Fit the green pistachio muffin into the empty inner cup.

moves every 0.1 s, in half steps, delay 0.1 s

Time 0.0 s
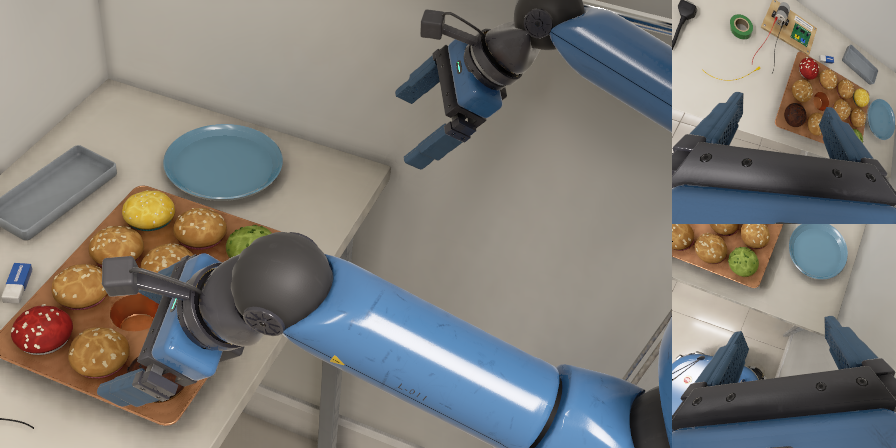C543 R532681492443581516493476597094e631643439 L462672395441573535524474594094e571648353

hold
R490500497498498498500
R475500492497494494500
R451502484495492492500
R428502478493490489500
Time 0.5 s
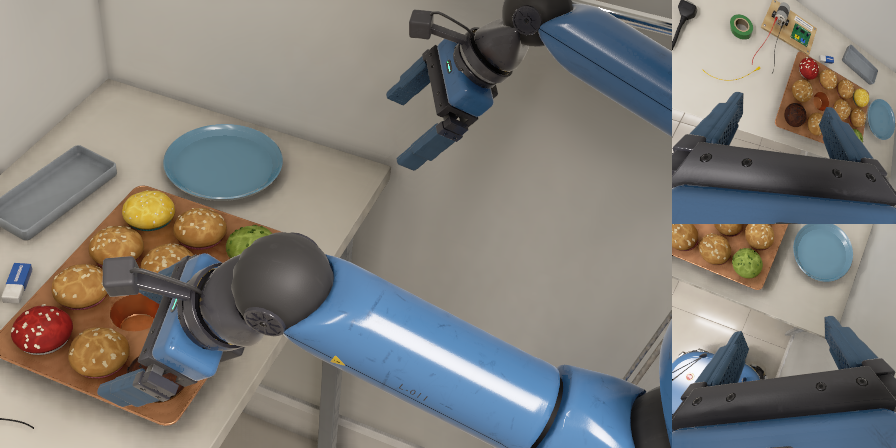C543 R526681490446583512488479597094e626645444 L462672395441573535524474594094e571648353

R414500475491488487500
R406500472489486485487
R404500470489486485500
R406500470489486487500
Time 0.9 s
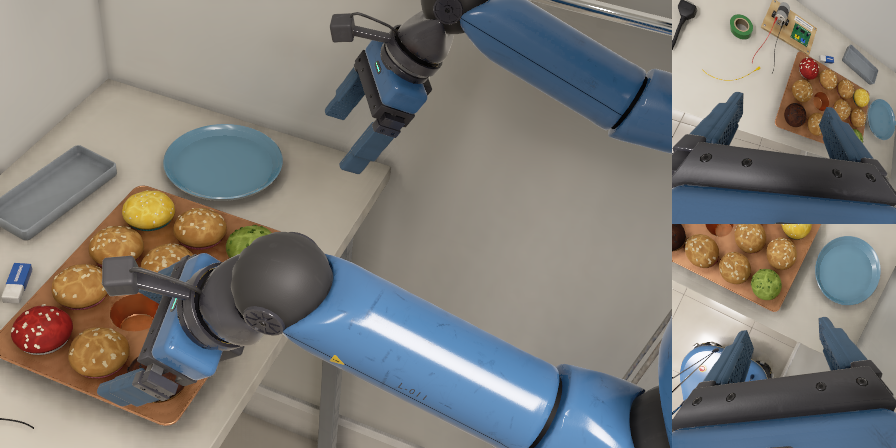C543 R509682484453589502478486597081e611648453 L462673396441573535524474594094e571648353

R410500470489486487500
R414502473491486489500
R432504478493488491500
R453504486493490491500
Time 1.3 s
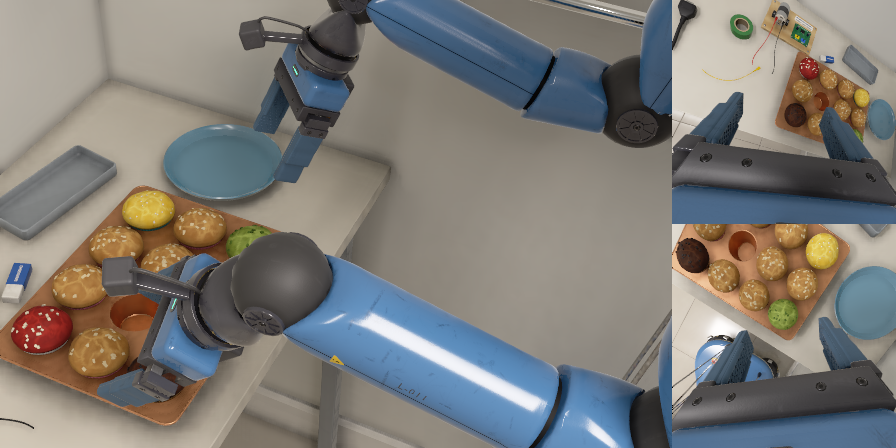C543 R488683478463593490467497594081e584645461 L462673395441573535524474594094e571648353

R477502492
R492500497498498498500
hold
R502498500
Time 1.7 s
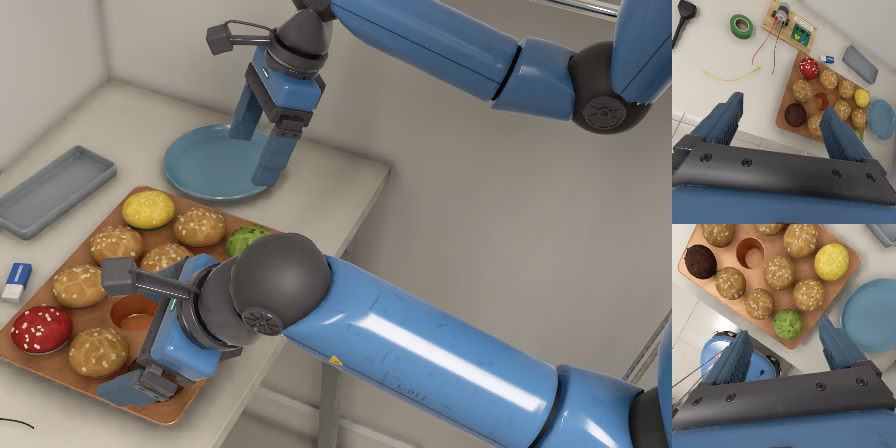C543 R484683477467593487464500593081e579643463 L462673396441573535524474594094e571648353

hold
hold
R500502500
R500510500e502512500 L500510500e500510500
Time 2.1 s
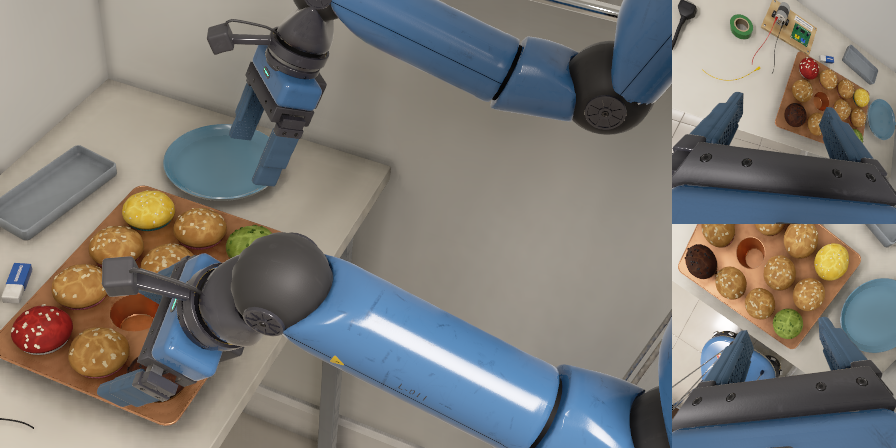C543 R484683477466593487464500593081e580643463 L462673395441573535524474594094e571648353

R500526500e502528500 L500526500e500526500
R500540500e502540500 L502540500e500538500
R500548500e502542500 L500548500e502542500
R500548500e502542500 L500550500e502542500
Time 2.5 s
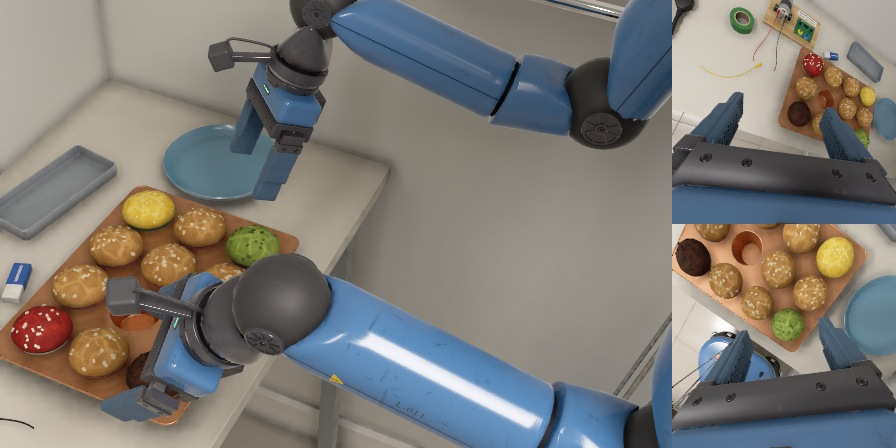C543 R484692477466593487464500593081e580651462 L462681396441573535524474594094e572655353

R500546500e502542500 L500544500e502542500
R500540500e502542500 L500538500e500542500
R502538500e502542500 L500536500e500542500
R500528500e500540500 L500530500e498540500
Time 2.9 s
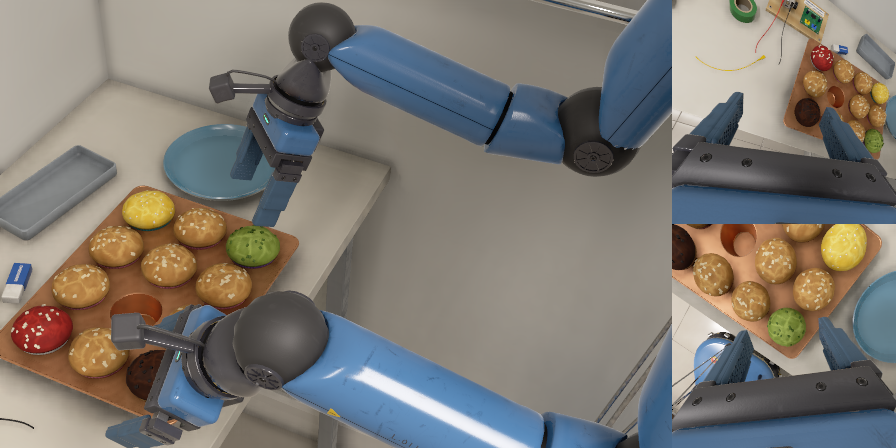C543 R484700477466593487464500593081e580658462 L462690396441573535524474594094e572662353

R500514500e500526500 L500514500e498526500
hold
hold
hold
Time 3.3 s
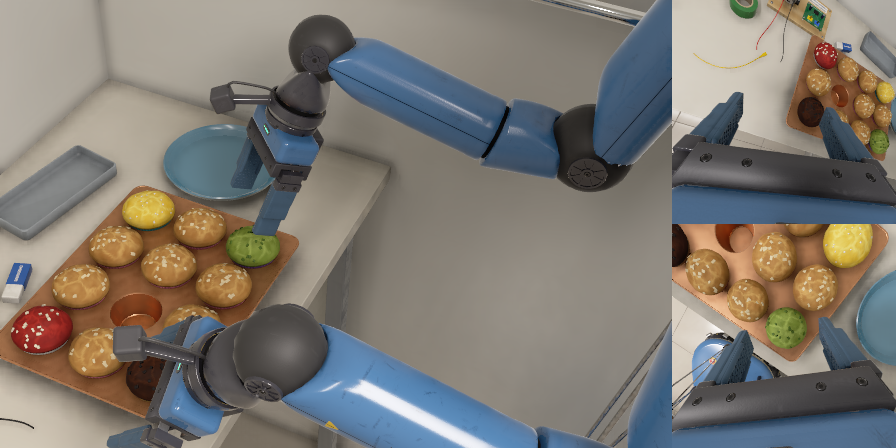C543 R484703477466593487464500593081e580663463 L462692396441573535524474594094e571668353

hold
R500514500
R500530500
R500546500
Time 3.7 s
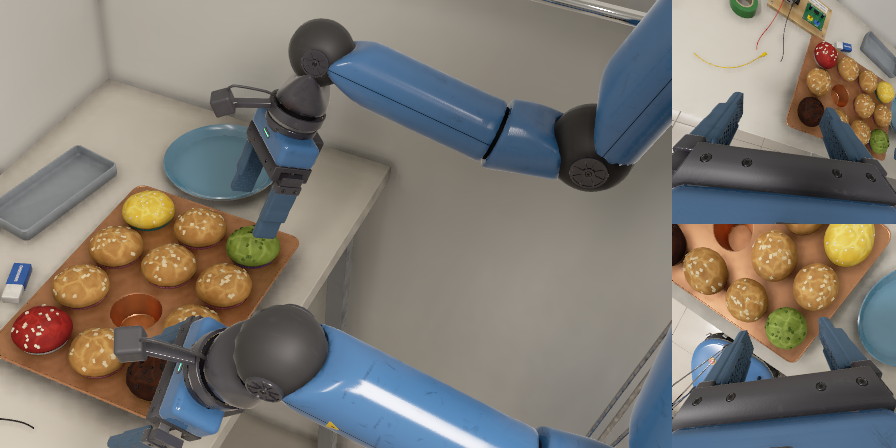C543 R484706477466593487464500593081e580663462 L462692396441573535524474594094e571668353

R500554500500500502500
R502548498
R502538500500500500497
R500528500
